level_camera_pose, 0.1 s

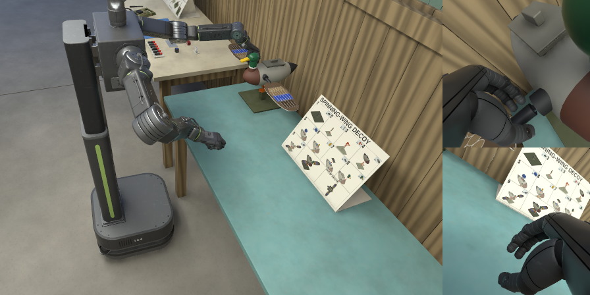R 52 986 1086, 23 96 18, 96 -25 12, 26, tips 13 20 105, 20 58 105, 6 58 106, -9 34 55, -18 33 49. L 236 895 1674, 3 100 -5, -93 1 -37, 26, tips 13 -20 105, 20 -59 106, 5 -59 106, -9 -34 53, -18 -33 47. Base. Camera 1888, 5 67 74, 100 -8 0
R513747521523596518596475512026t500500500i500500500m500500500r500500500l500500500 L559724668503600495407501463026t500500500i500500500m500500500r500500500l500500500 B500500500

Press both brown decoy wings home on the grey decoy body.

Rl500500499 Lm500499500r500500501l501500501
